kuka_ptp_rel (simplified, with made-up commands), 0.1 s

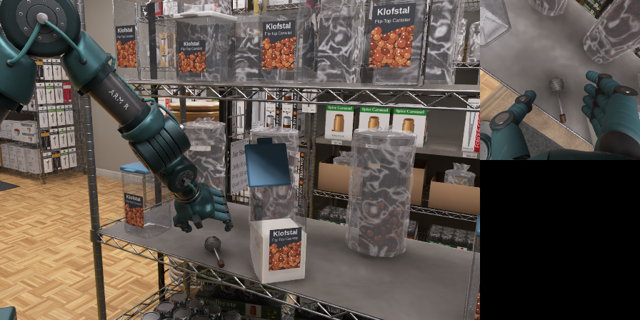R joints -9 28 118 -30 -1 27, 586 250 102, 42 56 -71, 91 -27 32, 80, tips 0 -50 145, 35 48 147, 12 48 147, -12 48 147, -35 48 147. Camera 343 -676 471, 33 92 -21, 94 -34 1

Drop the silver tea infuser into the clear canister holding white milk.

GRIP(79.8)
